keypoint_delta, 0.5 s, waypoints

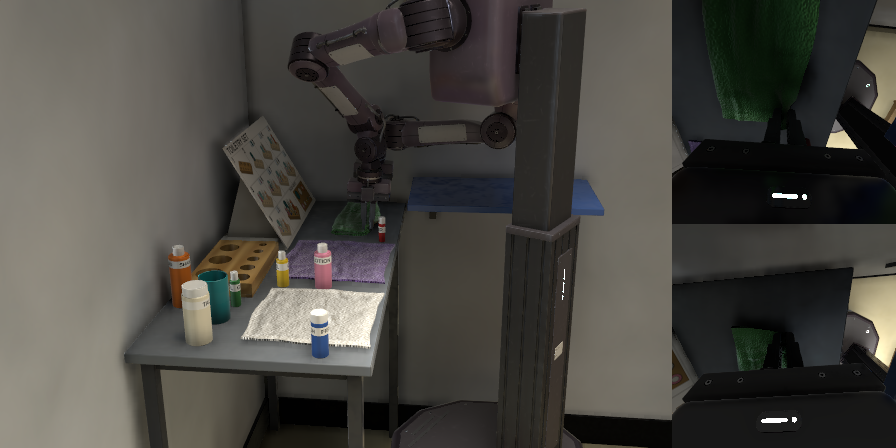R 91 660 2144, -4 100 6, 99 5 -14, 6. L 69 661 1939, -4 100 1, 99 5 -14, 8. Base. Camera 688, -1 32 95, 100 2 0

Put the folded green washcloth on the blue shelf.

R507508498508500500499499501 L508507499498500501507501500 B500500500
